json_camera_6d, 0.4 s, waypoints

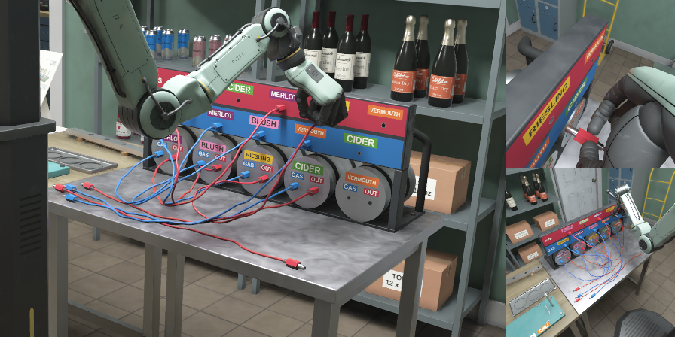R 156 -101 1697, 1 79 62, 86 31 -41, 3, tips 22 40 129, 25 68 131, 8 54 75, -13 52 67. Base. Camera 558, 7 -96 -25
{"arm": {"position": [0.156, -0.101, 1.697], "rotation": [0.515, -0.533, 0.672, 0.857, 0.311, -0.410], "gripper": 0.003, "thumb": [0.022, 0.040, 0.129], "index": [0.025, 0.068, 0.131], "middle": [0.008, 0.054, 0.075], "ring": [-0.013, 0.052, 0.067]}, "base": [0.000, 0.000, 0.000]}

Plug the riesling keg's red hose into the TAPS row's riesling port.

{"arm": {"position": [0.157, -0.103, 1.700], "rotation": [0.525, -0.511, 0.681, 0.851, 0.313, -0.421], "gripper": 0.000, "thumb": [0.023, 0.047, 0.126], "index": [0.025, 0.063, 0.128], "middle": [0.008, 0.054, 0.076], "ring": [-0.013, 0.052, 0.067]}, "base": [0.000, 0.000, 0.000]}
